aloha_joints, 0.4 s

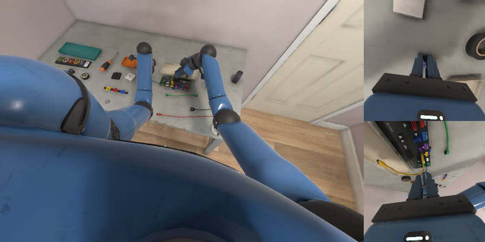R joints -31 47 57 38 -85 -62, 582 247 113, -8 67 -74, -99 -12 0, 14. L joints 22 29 81 -11 -104 -122, 567 457 15, 2 20 -98, 99 -12 0, 13. Torso joints 573. Camera 84 21 695, 37 15 -92, 37 -93 0
[0.388, 0.512, 1.409, -0.184, -1.817, -2.130, 0.14, -0.544, 0.820, 0.998, 0.660, -1.481, -1.090, 0.15, 0.573]

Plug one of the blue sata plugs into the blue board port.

[0.388, 0.512, 1.404, -0.184, -1.813, -2.129, 0.00, -0.544, 0.822, 0.994, 0.660, -1.479, -1.091, 0.15, 0.573]
